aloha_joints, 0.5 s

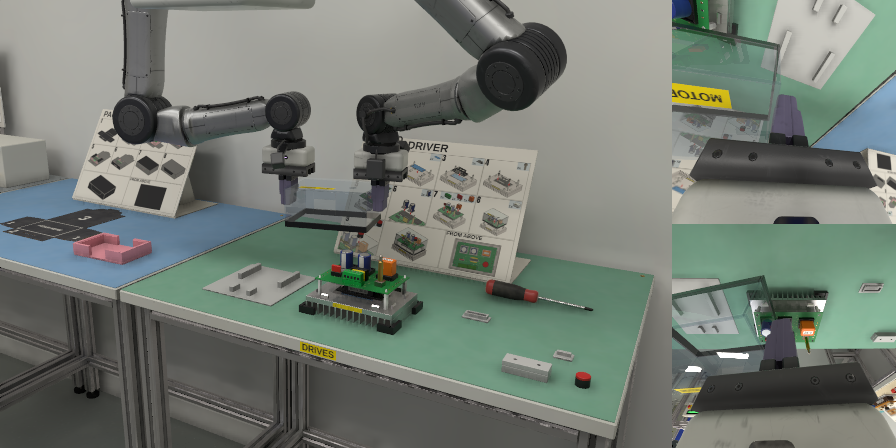R joints 18 52 -81 126 -154 78 56, 202 -212 1037, 0 -1 -100, 36 -93 1, 0. L joints -6 9 -68 112 -3 -101 89, 132 -34 1033, 0 1 -100, -37 93 1, 0. Torso joints 691. Base. Camera -798 -924 1349, 74 61 -28, 64 -77 1
[-0.111, 0.162, -1.188, 1.953, -0.047, -1.768, 1.561, 0.00, 0.311, 0.911, -1.409, 2.199, -2.692, 1.364, 0.985, 0.00, 0.691, 0.000, 0.000, 0.000]

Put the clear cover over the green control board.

[-0.072, -0.047, -1.309, 1.749, -0.078, -1.783, 1.513, 0.00, 0.152, 1.176, -1.390, 2.269, -2.785, 1.140, 1.120, 0.00, 0.692, 0.000, 0.000, 0.000]
